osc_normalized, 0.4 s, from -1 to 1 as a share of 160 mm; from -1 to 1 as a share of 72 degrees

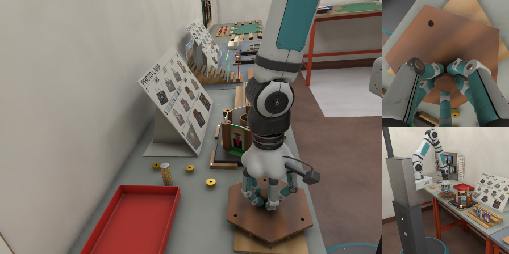R 430 -29 53, 0 0 -100, 89 -45 0, 18, tips 0 -17 145, 16 -5 146, 10 13 145, -10 13 145, -16 -6 145. Base. Camera 617 399 502, -8 -87 -48, -98 16 -12

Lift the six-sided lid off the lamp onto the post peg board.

[-0.006, 0.000, -0.022, 0.000, 0.000, 0.000, 0.96, 0.000, 0.000, 0.000, 0.000, 0.000, 0.000, 0.000, 0.000, 0.000, 0.000, 0.000, 0.000, 0.000, 0.000, 0.000, 0.000, 0.000, 0.000]
